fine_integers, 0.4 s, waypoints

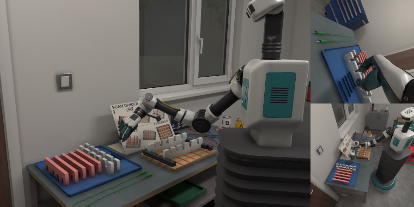R 603 -275 129, 46 9 -88, 22 95 21, 23, tips 15 28 124, 24 66 125, 6 67 125, -10 40 67, -21 39 59. Base. Camera 294 967 568, 12 -97 -19, -99 -12 1
60337,-27476,12929,3704,26442,2130,2342,1537,2785,12432,2377,6600,12520,598,6654,12509,-989,4009,6652,-2103,3860,5934,0,0,0

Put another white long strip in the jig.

70837,-23337,9022,8445,24485,1042,2327,1549,2774,12433,2414,6605,12518,600,6653,12509,-996,4016,6686,-2073,3861,5932,-10,0,0
